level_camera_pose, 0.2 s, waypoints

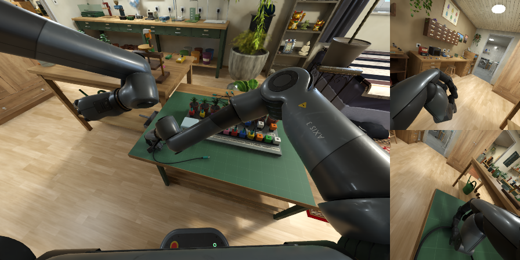R -190 527 367, 0 100 -1, -79 1 61, 0, tips 18 37 108, 24 50 109, 6 45 63, -14 43 56. L -336 264 347, -62 55 55, 72 13 68, 0, tips 13 -45 104, 24 -48 105, 6 -44 68, -13 -42 60. Base. Head -1 47. Camera 528, 0 74 68, 100 0 0
R453632342500600499421501561000t500500500i500500500m500500500r500500500 L416566337438555555572513568000t500500500i500500500m500500500r500500500 B500500500 E500500

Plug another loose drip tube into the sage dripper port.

R453632345499600499418500558000t501513494i499488492r500500501 Lt506483487i499515487m500500497r500499497
